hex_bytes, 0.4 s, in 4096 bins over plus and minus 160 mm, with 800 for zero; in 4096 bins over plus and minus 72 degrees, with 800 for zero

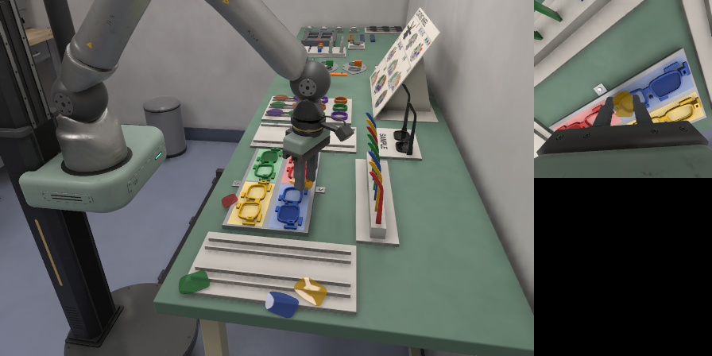R 70 472 774, -2 100 3, -61 1 -79, 34. Camera 522, -1 51 86, 100 3 0

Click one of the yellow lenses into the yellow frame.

6848BC7FE8148053FCB78
